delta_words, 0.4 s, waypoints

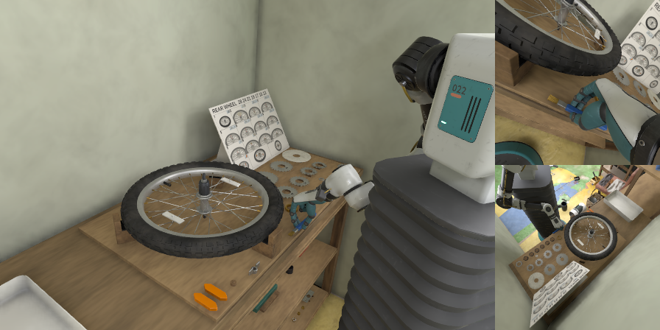R 198 667 918, -6 100 -6, -77 -1 64, 9, tips 15 34 124, 23 58 125, 6 58 125, -10 43 56, -22 42 51. Base. Camera 1477, 2 45 89, 100 -4 0

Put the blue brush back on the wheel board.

R down 1 tipaway 0 open 16t500491500i500511500m500510500r500498504l500499504 B500500500
